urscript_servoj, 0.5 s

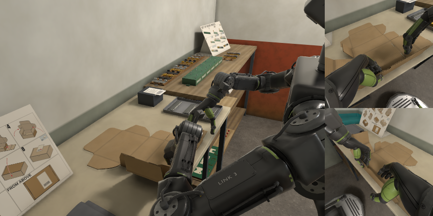R joints 42 53 -49 128 67 -65 45, 371 -95 112, -27 35 -89, 89 45 -9, 61, tips 15 9 124, 20 85 125, 4 85 125, -13 86 121, -28 87 109. L joints 55 40 -74 121 44 -68 80, 398 28 55, -22 -37 -90, -97 14 18, 0, tips 15 -42 123, 21 -55 124, 3 -55 125, -12 -53 122, -27 -53 109. Torso joints 425. Base. Camera 113 716 638, 42 -79 -44, -88 -47 -2
servoj([0.7301, 0.9296, -0.8620, 2.2315, 1.1648, -1.1417, 0.7846]) # right
rq_move(93) # right
set_thumb([0.015, 0.009, 0.124]) # right
set_index([0.020, 0.085, 0.125]) # right
set_middle([0.004, 0.085, 0.125]) # right
set_ring([-0.013, 0.086, 0.121]) # right
set_little([-0.028, 0.087, 0.109]) # right
servoj([0.9526, 0.6976, -1.2987, 2.1177, 0.7621, -1.1862, 1.4039]) # left
rq_move(255) # left
set_thumb([0.015, -0.042, 0.123]) # left
set_index([0.021, -0.055, 0.124]) # left
set_middle([0.003, -0.055, 0.125]) # left
set_ring([-0.012, -0.053, 0.122]) # left
set_little([-0.027, -0.053, 0.109]) # left
set_torso([0.425])
set_base([0.000, 0.000, 0.0000])

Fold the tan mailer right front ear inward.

servoj([0.6816, 1.1904, -0.8140, 2.2476, 1.5664, -1.0524, -0.0913]) # right
rq_move(92) # right
set_little([-0.028, 0.088, 0.109]) # right
servoj([0.9470, 0.6943, -1.3037, 2.1076, 0.7642, -1.1863, 1.4050]) # left
set_thumb([0.019, -0.073, 0.106]) # left
set_index([0.020, -0.039, 0.117]) # left
set_middle([0.004, -0.046, 0.121]) # left
set_ring([-0.012, -0.048, 0.119]) # left
set_base([0.000, 0.000, 0.0001])
